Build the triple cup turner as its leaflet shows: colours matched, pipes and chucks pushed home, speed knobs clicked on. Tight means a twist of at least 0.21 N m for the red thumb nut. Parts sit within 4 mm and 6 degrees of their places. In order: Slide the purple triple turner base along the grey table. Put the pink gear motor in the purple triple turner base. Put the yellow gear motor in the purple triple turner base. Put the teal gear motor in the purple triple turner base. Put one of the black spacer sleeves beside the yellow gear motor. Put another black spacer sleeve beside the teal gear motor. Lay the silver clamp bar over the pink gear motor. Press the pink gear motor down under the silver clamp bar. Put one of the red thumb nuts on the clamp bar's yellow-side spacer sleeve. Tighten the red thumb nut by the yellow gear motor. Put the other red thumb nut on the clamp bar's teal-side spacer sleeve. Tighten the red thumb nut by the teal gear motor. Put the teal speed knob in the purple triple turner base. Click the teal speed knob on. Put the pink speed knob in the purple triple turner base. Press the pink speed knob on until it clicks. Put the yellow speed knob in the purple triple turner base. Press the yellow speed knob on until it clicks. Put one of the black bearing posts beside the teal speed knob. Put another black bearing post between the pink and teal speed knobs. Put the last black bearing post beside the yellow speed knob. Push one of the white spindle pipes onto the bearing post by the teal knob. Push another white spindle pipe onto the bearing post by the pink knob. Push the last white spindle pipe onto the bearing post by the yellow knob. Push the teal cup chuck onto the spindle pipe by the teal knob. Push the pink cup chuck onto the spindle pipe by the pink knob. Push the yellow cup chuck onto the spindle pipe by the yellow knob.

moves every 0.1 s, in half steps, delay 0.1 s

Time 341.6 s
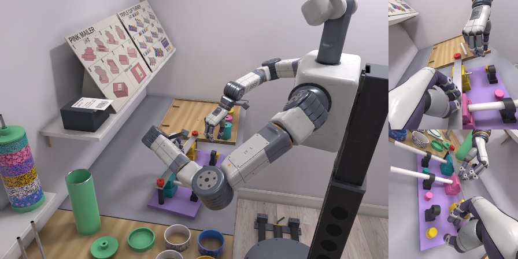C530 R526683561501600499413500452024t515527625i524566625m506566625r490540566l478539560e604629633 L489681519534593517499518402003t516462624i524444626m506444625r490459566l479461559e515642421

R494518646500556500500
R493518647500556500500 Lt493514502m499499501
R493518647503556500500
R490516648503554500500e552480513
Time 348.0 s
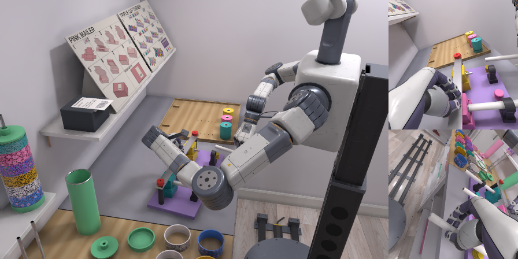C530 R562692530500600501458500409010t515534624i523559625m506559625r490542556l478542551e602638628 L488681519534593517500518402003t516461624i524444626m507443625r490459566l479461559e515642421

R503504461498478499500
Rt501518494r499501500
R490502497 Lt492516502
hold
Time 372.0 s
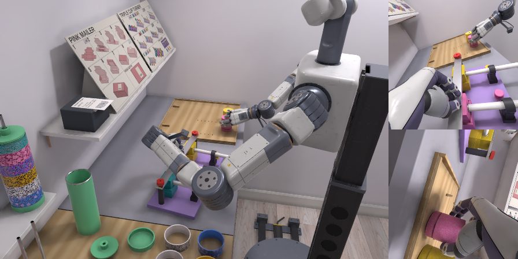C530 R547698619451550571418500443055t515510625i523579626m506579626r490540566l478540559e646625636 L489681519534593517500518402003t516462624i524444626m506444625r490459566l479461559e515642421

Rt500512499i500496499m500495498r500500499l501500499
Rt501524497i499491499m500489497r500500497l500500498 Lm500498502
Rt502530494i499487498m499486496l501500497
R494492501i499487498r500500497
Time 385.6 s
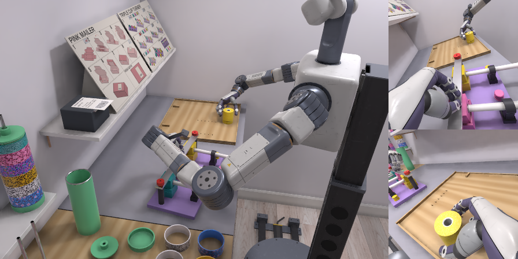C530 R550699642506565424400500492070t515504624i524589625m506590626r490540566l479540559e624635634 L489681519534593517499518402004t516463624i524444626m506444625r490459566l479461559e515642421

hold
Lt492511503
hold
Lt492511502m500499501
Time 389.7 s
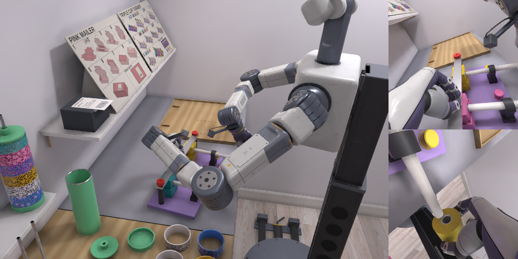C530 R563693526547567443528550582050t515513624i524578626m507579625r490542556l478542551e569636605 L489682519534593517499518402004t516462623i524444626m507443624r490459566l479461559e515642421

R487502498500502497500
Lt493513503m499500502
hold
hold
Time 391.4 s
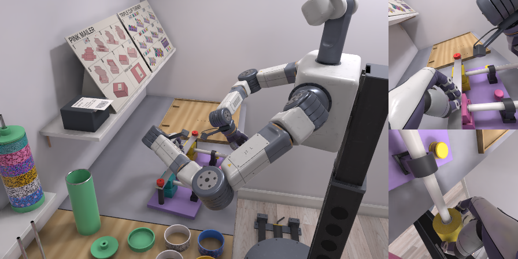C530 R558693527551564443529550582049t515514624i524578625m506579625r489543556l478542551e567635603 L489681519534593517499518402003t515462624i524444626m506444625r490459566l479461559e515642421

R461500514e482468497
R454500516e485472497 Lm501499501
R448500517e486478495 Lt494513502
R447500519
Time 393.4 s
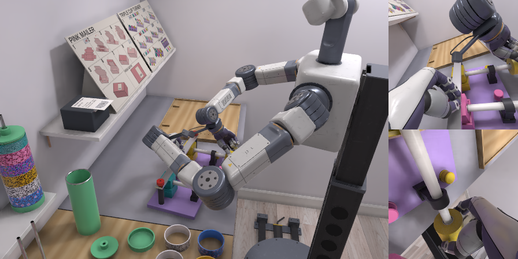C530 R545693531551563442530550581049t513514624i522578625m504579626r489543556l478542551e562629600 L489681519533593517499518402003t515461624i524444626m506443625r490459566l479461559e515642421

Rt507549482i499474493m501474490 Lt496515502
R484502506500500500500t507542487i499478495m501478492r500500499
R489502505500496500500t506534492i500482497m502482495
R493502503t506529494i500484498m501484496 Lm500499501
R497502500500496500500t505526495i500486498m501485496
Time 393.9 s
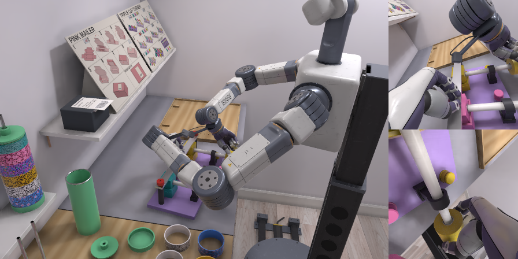C530 R545694532552563442529550581050t514513624i523578626m505579626r490543556l478542551e562629600 L489681519534593517499518402003t515462624i524444626m506444625r490459566l479461559e515642421

Rt504524496i499487498m500486496 Lt496514503
R494502501500498500500t503522497i499488498m500487497
R494502501t502521497i499489498m500488497 Lm500499501
Rt502521497m500489497
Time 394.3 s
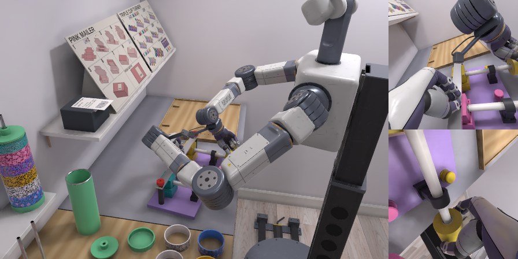C530 R546693531552563443528550582051t516512624i524578626m506578626r490543556l478542551e562629600 L489681519534593517499518402003t516462624i524444626m506444625r490459566l479461559e515642421

Rt502520497i499490498
Rt501510500i499495500m500495499 Lt496528502i500487500m500485501
Rt499500500i500500501m500499500 Lt497537500i500482499m500476500
Rt500498500i500502500m500502500 Lt496541500i500484500m500475500
Rt500496500i500504500m500504500 Lt495543500i500492500m500489499
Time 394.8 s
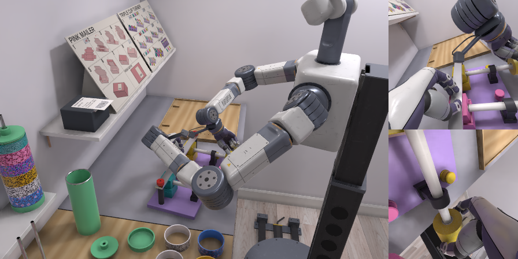C530 R545694532553563443528550582054t515510625i524579626m506580626r490543556l478542551e562629600 L488682520534593517500518402027t518467622i524428625m506422625r490459566l479461559e515642421

Rt501491499i500511499m500511499r500499502l500499501 Lt494543500m500502500
Ri500511499m500511499r501497503l501497503 Lt494542499m500506500
Rt500496499i500507499m500507499r500498506l501498505 Lt494540499
Rt499500501i500502500r500499504 Lt497537499m500502500
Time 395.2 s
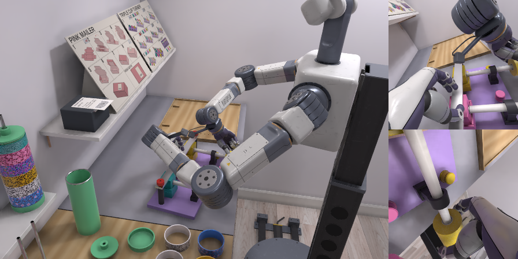C530 R545693532552563443528550582073t516502624i524590625m506591625r490540559l479539554e562629600 L488681520534593517500518402037t519477623i524426626m506425625r490459566l479461559e515642422

Rt499501501l500500502 Lt497532499
Rr500500502l500500502 Lt495529499
Rr500500502 Lt495526500
Rr500500502 Lt495515500
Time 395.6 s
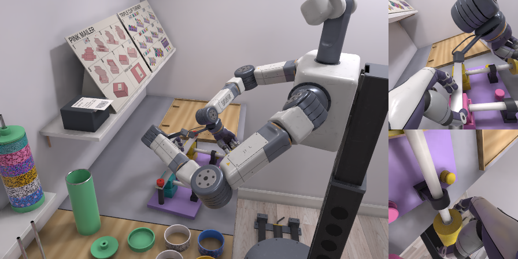C530 R545694532553563443528550582072t515503625i524590625m506591625r490540563l478539557e562629600 L488683519534593516500518402061t519501623i524426626m507424624r490459566l479461559e515642421

Rm500499500r500500502l501500502 Lt496493501
Rr500500502 Lt497486501
Rr500500502l500500502 Lt497486501
Rl500500501 Lt497486501
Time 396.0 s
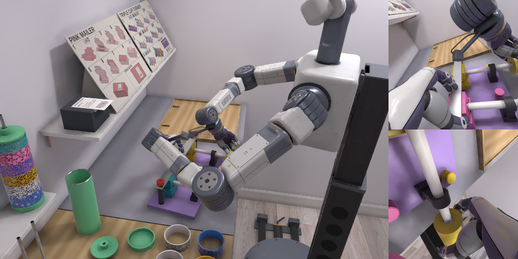C530 R545693531553563443528550582072t515503625i524590625m506590625r490540565l479539559e562629600 L488683519534592518500519402056t519495624i524426626m507422624r490459566l479461559e516643420

Lt496486500
Lt496493500m499499502
Lt496493499i499504499m499503501r500500499l500500499
Lt496485498i499508498m499507500r500500497l500500497
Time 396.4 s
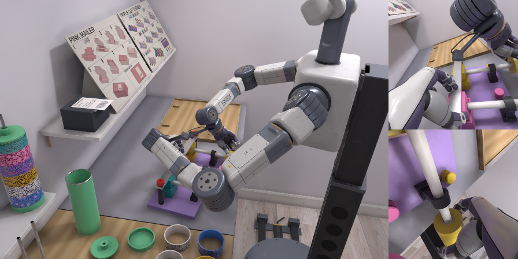C530 R545693531553563443528550582072t515503625i524590625m506590625r490540566l479539560e562629600 L488683519534592518500519402051t520490625i524427625m507421624r490459566l479461559e516643420

Lt497479497i499509498m499510499
Lt497480497m500511499r500500497l501499497
L501516498t496483497m500512500r500500497l501499498
L501506498i500506499l501499498
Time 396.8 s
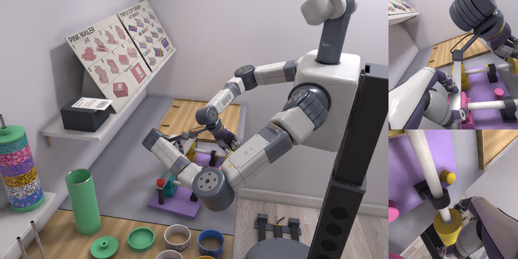C530 R545694531553563443528550582072t515503625i524590625m506590625r490540566l479539560e562629600 L489683519534592518500519402039t521482624i523435623m506422623r490459562l479460555e516643420

R498492506 L502496501497502498500t495486498i500505500r500500497l500500498
R502476514 L502490501t495492499i500498501m500510500l500500498
R509456529e507462532 L499480502t495497500i500493501r500499497l500500498
R517440542e511438547 L496466502t496500500i501492501m500498501l500499498
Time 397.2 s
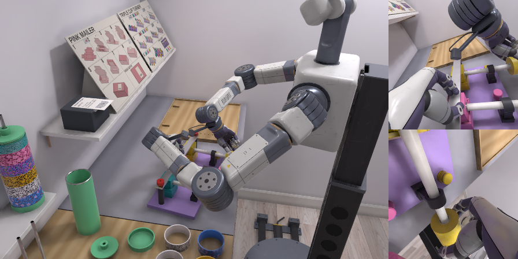C530 R546690534553563443528550582072t515503625i524590625m506590625r490540566l479539560e563627603 L489681519535592517500518402023t519472623i523436624m506433624r490459559l479460553e515642420

R523432558e520426558 L493452493t495510501i501490501m500493501r500501505l500501505
R530432568e529420563 L489440475r500501506l500501505
R530446565e532432555 L480432459t499508501
R524460549e530458541 L477434449r500500502l500500502
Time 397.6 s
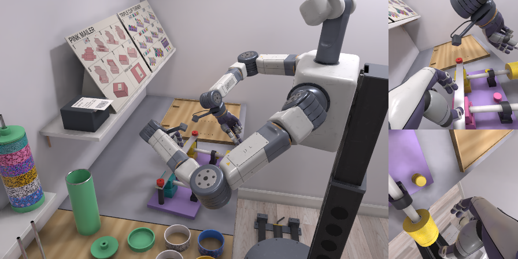C530 R551677545552564443528550582072t515503625i524590625m506590625r490540566l479539560e568612614 L487671515535592517500518402040t515480624i524426625m506426625r490460563l478461557e514637417

R515478530e521482525 L479446453500500500500r500500502l500500502
L481460464r500500502
L488478479500500500500
L494490491l501500501
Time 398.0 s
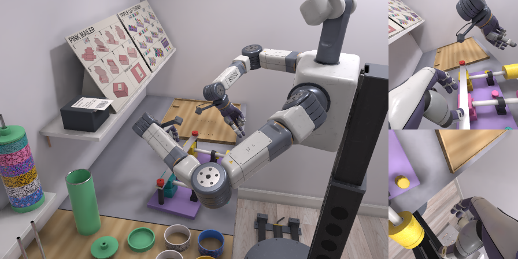C530 R553674549553563443528550582072t515503625i524590625m506590625r490540566l479539560e571610617 L483662508534592517500518402040t515481624i524426625m506426625r490460565l478461559e514633413

hold
R500500500
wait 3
R503500500
hold
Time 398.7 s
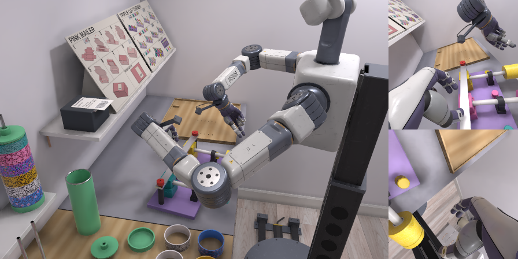C530 R553674549553563443528550582072t515503625i524590625m506590625r490540566l479539560e571610617 L483662508534592517500518402040t515481624i524426625m506426625r490460566l479461560e514633413

R503500500
hold
hold
R500500500
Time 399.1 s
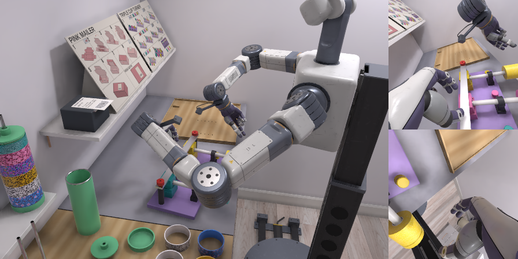C530 R553674549553563443528550582072t515503625i524590625m506590625r490540566l479539560e571610617 L483662508534592517500518402040t515481624i524426625m506426625r490460566l479461560e514633413

hold
hold
hold
hold
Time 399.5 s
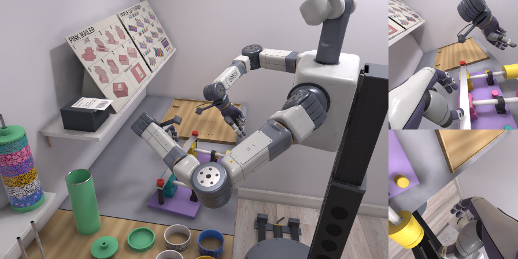C530 R553674549553563443528550582072t515503625i524590625m506590625r490540566l479539560e571610617 L483662508534592517500518402040t515481624i524426625m506426625r490460566l479461560e514633413

done
